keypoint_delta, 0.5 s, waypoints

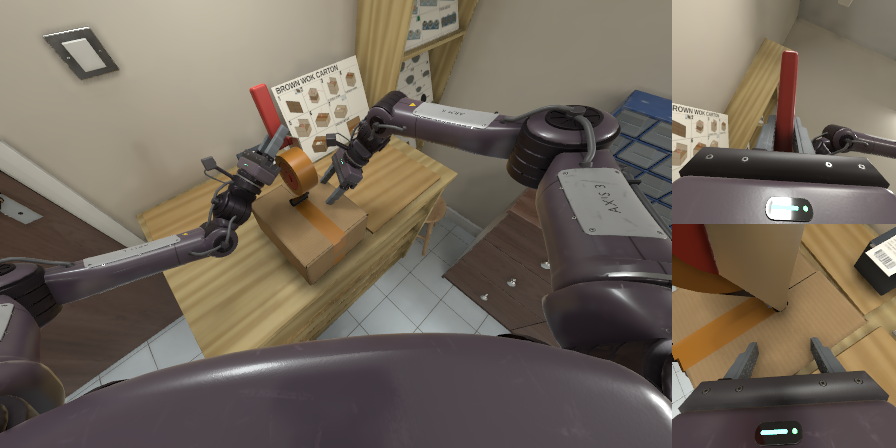R -26 503 461, -58 81 -13, -22 0 97, 75. L -130 308 464, 52 -47 71, 63 -35 -69, 22. Base. Head -6 56. Camera 1453, 0 83 56, 100 0 0

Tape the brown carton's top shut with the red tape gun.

R498506500500501504503501496 L453510551472515531501506499 B500500500 E499500
